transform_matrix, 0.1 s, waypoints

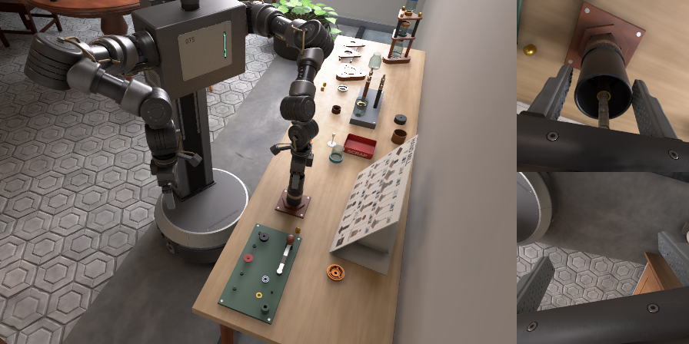R 458 -358 961, 0 0 -100, 83 -56 0, 110. L 587 43 861, 0 0 -100, -63 78 0, 61. Base. Camera 1163 -644 1764, -53 47 -70, 64 77 3
right matrix: 0.560 0.829 0.002 0.458 0.829 -0.560 0.000 -0.358 0.002 0.002 -1.000 0.961; gripper: 0.110
left matrix: -0.777 -0.630 -0.004 0.587 -0.630 0.777 0.002 0.043 0.002 0.004 -1.000 0.861; gripper: 0.061
base: 0.000 0.000 0.000

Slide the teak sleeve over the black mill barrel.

right matrix: 0.571 0.821 0.004 0.458 0.821 -0.571 0.000 -0.358 0.003 0.003 -1.000 0.962
left matrix: -0.771 -0.637 -0.001 0.587 -0.637 0.771 0.001 0.043 0.000 0.002 -1.000 0.881
base: 0.000 0.000 0.001
